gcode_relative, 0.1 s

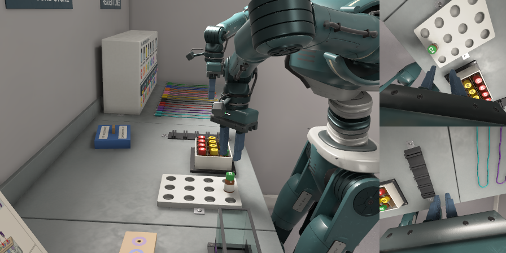R 344 -266 139, -1 0 -100, -1 -100 0, 13. L 309 145 90, 0 0 -100, 71 -70 0, 34. Base. Camera 414 942 426, 0 -95 -32, -100 -2 5

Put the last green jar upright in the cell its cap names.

T2 G91 G1 X0.7 Y15.5 Z-1.1
